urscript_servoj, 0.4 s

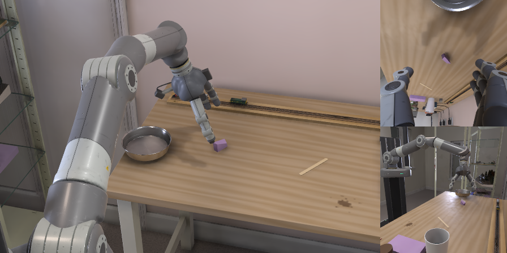R joints -55 63 -14 47 -31 77 -33, 638 518 116, 33 -17 -93, 45 89 0, 145, tips 0 -86 177, 30 83 179, 0 83 179, -30 83 179. Torso joints 698. Camera -107 -823 1131, 38 74 -56, 88 -48 -4
servoj([-0.9555, 1.1022, -0.2432, 0.8206, -0.5439, 1.3461, -0.5693])
rq_move(11)
set_thumb([0.000, -0.086, 0.177])
set_index([0.030, 0.083, 0.179])
set_middle([0.000, 0.083, 0.179])
set_ring([-0.030, 0.083, 0.179])
set_torso([0.698])

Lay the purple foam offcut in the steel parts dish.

servoj([-0.9014, 1.0877, -0.1844, 0.8294, -0.5139, 1.3219, -0.6973])
rq_move(62)
set_thumb([0.000, -0.073, 0.176])
set_index([0.030, 0.063, 0.178])
set_middle([0.000, 0.064, 0.178])
set_ring([-0.030, 0.063, 0.178])
